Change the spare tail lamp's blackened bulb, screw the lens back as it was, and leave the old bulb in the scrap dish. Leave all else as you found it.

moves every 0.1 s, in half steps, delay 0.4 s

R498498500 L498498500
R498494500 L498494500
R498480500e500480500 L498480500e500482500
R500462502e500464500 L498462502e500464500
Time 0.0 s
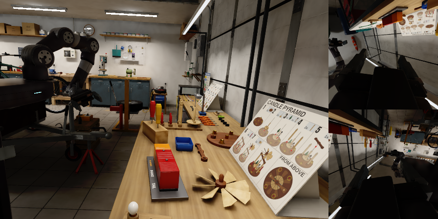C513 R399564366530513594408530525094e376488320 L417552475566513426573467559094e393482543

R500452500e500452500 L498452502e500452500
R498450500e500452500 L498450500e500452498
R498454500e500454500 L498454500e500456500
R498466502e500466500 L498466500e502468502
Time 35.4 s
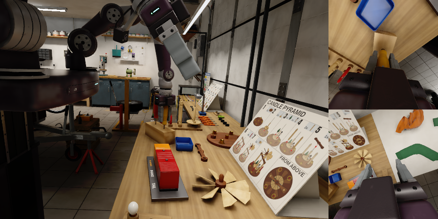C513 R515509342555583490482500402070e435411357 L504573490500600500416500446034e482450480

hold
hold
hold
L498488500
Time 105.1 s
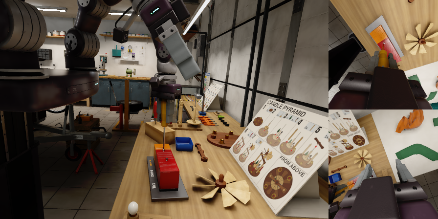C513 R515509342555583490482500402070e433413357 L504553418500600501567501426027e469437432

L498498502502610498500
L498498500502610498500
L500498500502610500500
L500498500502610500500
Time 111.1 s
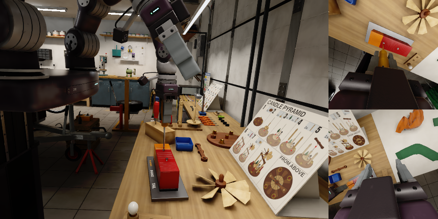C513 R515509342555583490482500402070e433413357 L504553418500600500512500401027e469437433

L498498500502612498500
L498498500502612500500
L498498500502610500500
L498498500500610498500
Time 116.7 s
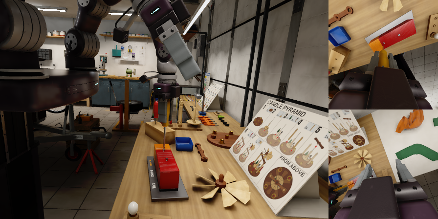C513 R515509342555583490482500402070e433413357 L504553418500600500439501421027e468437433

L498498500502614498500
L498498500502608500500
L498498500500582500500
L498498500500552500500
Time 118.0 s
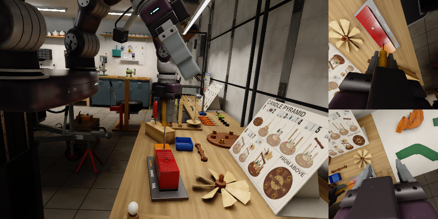C513 R515509342555583490482500402070e433413357 L504552418500600500422501562027e469437433

L498504502498400500500
L498504502498388500500
L498504502498386500500
L498504502500386500500
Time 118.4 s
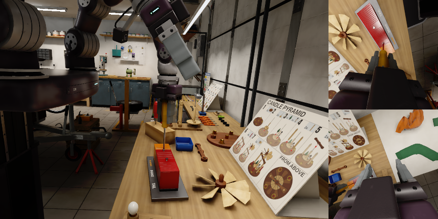C513 R515509342555583490482500402070e433413357 L504553417500600500410500544027e469437432

L498504502500386500500
L498504502498386500500
L498504504498386500500
L498504504498384500500
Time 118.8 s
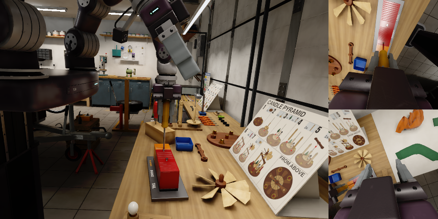C513 R515509342555583490482500402070e433413357 L504553418500600500403500475027e469437432

L498504502498384500500
L498504502500386500500
L498504502500386500500
L498504502498386500500
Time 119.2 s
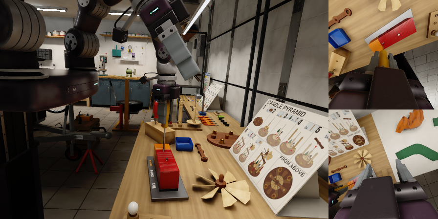C513 R515509342555583490482500402070e433413357 L504553418500600500463500407027e469437432

L498504504498386500500
L498504502498386500500
L498504502500384500500
L498504502500384500500
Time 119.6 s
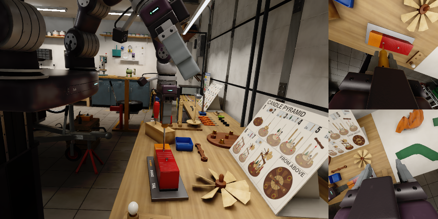C513 R515509342555583490482500402070e433413357 L504553417500600500544500410027e469437432

L496504502498386500500
L498504502498386500500
L498504502498386502500
L498504502498384502500
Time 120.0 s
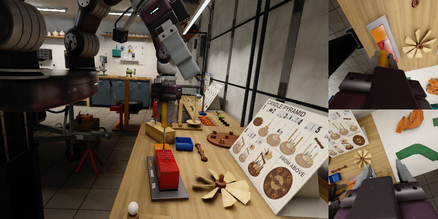C513 R515509342555583490482500402070e433413357 L504553417500600500596500472027e469437432

L498502500500394500500
L496498500500438500500
L496492502500490500500
L498490502500546500500
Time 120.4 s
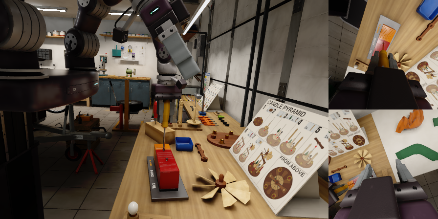C513 R515509342555583490482500402070e433413357 L504553418499600500585501552027e469437432

L498494502500588500500
L496498502500608500500
L496498502502610500500
L498498502502610498500
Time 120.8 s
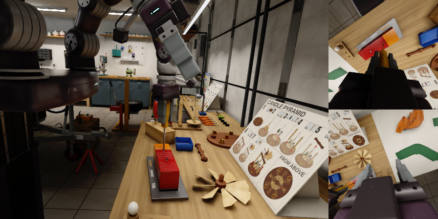C513 R515509342555583490482500402070e433413357 L504553418500600500565500576027e469437432

L498498500500610498500
L498498502500610500500
L498498502500610500500
L498498502500610500500
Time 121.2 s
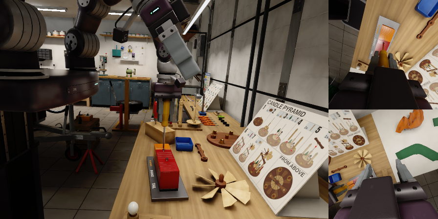C513 R515509342555583490482500402070e433413357 L504552418500600501600500508027e468437432

L498498502502610498500
L498498502502610498500
L498498500502610500500
L498498500502612500500
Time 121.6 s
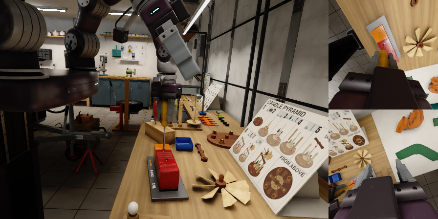C513 R515509342555583490482500402070e433413357 L504552418500600500574500433027e469437433

L498498500500612500500
L498498502500610500500
L498498502500610498500
L498498502502610498500
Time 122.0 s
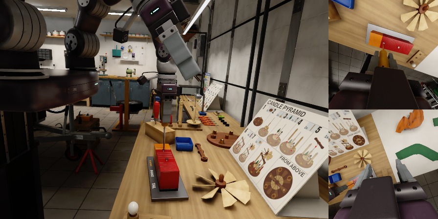C513 R515509342555583490482500402070e433413357 L504552418500600500502500400027e468437432

L498498500502610498500
L498498500502612500500
L498498500500612500500
L498498500500610498500
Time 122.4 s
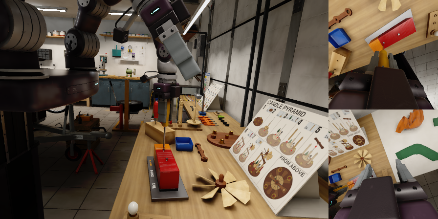C513 R515509342555583490482500402070e433413357 L504552418500600500429500430027e468436433

L498498500500604498500
L498498500502576498500
L498498500502546500500
L498504502500534500500
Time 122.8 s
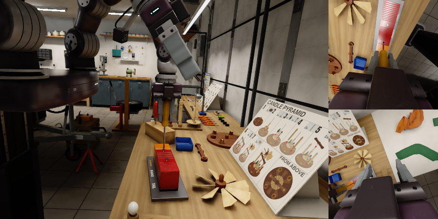C513 R515509342555583490482500402070e433413357 L504552418500600500400500495027e469437433

L498510502500528500500
L498508502500498500500
L498504502500462500500
L498504502498424500500
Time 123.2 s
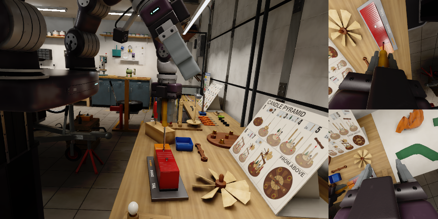C513 R515509342555583490482500402070e433413357 L504553417500600500415500552027e469437432

L498504502498398500500
L498504502500386500500
L498504502500384500500
L498504502498386500500
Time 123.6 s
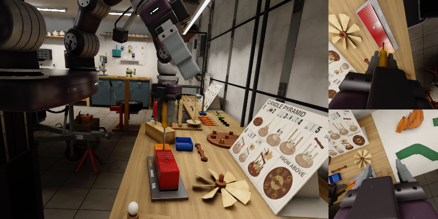C513 R515509342555583490482500402070e433413357 L504553417500600500410500543027e469437432

L498504504498386500500
L498504504498384500500
L498504502498384500500
L498504502500384500500
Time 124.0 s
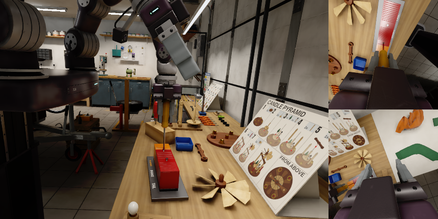C513 R515509342555583490482500402070e433413357 L504553417500600500407500464027e469437432

L498504502500384502500
L498504502498384500500
L498504504498384500500
L498504502498386500500
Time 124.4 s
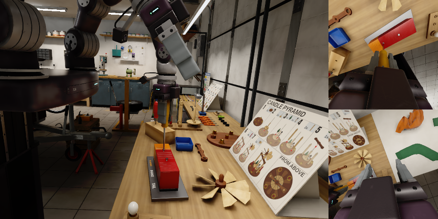C513 R515509342555583490482500402070e433413357 L504553418500600500454500411027e469437433

L496504502500384500500
L496504502500384500500
L498504502498384502500
L498504502498384502500
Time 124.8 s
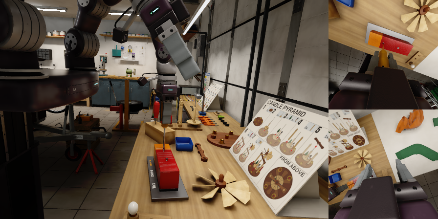C513 R515509342555583490482500402070e433413357 L504553418500600500545500411027e469437432

L496504502498392500500
L496504502500432500500
L496504502500474500500
hold
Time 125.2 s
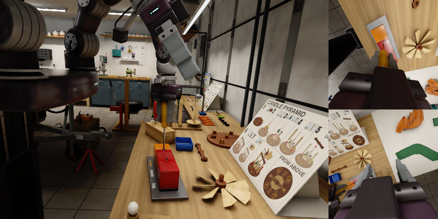C513 R515509342555583490482500402070e433413357 L504553418500600500596500474027e469437432

hold
L498496502500506500500
L498486502500514500500
L498458504500512500500
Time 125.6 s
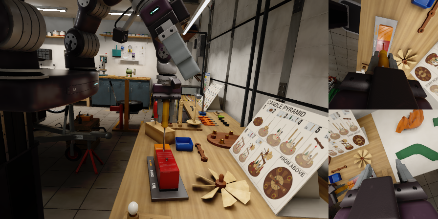C513 R515509342555583490482500402070e433413357 L504553418500600500599500513027e469437432

L496434512500508498500
L493434542500512494500
L492444576498518488500
L492456598500524482500
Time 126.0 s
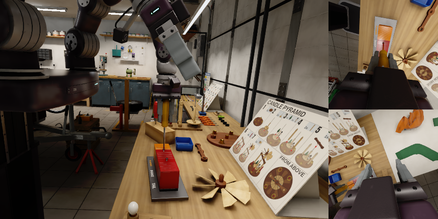C513 R516509342555583490482500402070e433413357 L504551418500600500600500507027e467435433

R498502506502502500514 L492462606504526480500
R496518522514508502500 L492468600508524482500
R493536540530514505500 L494470592510522482500
R489552560542520509500e514534500 L494468594512522482500
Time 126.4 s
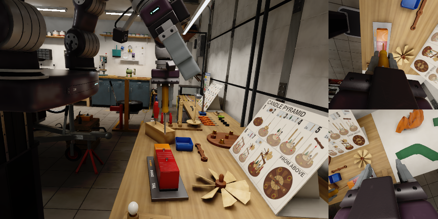C513 R515509342555583490482500402070e433413357 L503538428507600497600493496027e457425444

R488564578552526513500e532534499 L490466602516522482500e459476535
R488572586556530519500e550532499 L490466608522524484500e461478529
R490574588557530525500e564534499 L492464612524524483500
R488574588553532531500 L492464612528522485500
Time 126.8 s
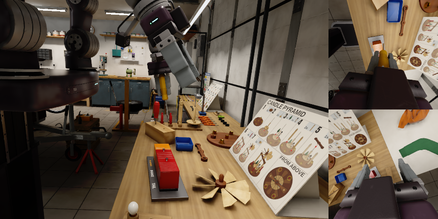C513 R515514348552585498475514404084e435418357 L502532449521598498595479478027e447419453

R484574586549532535500 L490464614530522487500
R484574586545532539500 L488462614532522491500
R482574586541532545500 L486462616534520493500
R482574584537532549500 L486462616536518495500
